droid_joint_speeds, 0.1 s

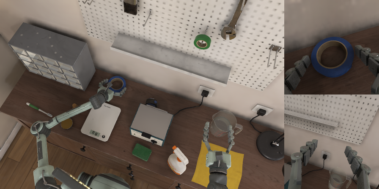R joints 29 135 -13 108 -13 15 -33, 550 -408 440, 97 21 -9, 21 -98 -1, 78. L joints 67 42 -60 98 -144 64 47, 763 178 27, 82 -9 -57, -11 -99 0, 116. Torso joints 281. Camera 142 -235 1442, 39 15 -91, 36 -93 0

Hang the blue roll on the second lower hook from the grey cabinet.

[0.01, 0.00, -0.01, 0.00, 0.00, 0.00, 0.00, 0.33, -0.02, -0.08, -0.02, -0.16, -0.04, -0.09, -0.04, 0.00, 0.000]
